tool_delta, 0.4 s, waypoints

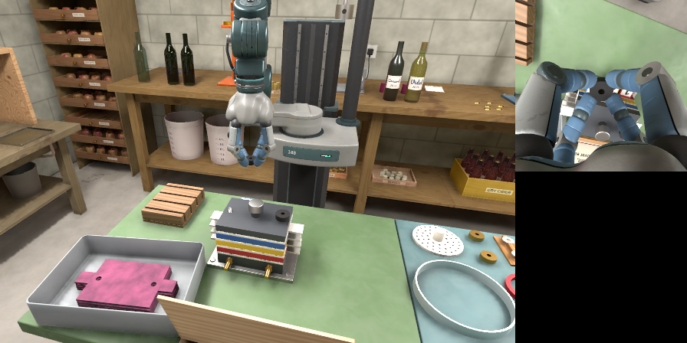R -14 327 677, 0 100 0, 76 -1 -65, 23, tips 0 -21 156, 21 0 157, 0 21 157, -21 0 157. Base. Camera 510, 0 48 88, 100 -1 0

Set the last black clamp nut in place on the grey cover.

R402539498500500500485t500511495i483500492m500482492r518500491 B500500500
